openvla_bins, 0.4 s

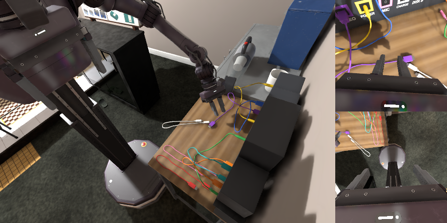R -183 -56 318, 15 62 77, -61 67 -42, 110. L 251 0 762, 40 89 21, -88 44 -18, 30. Base. Camera 676, -16 -62 -77

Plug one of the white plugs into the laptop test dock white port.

128 128 128 128 128 128 255 118 129 129 124 112 108 53 128 128 128
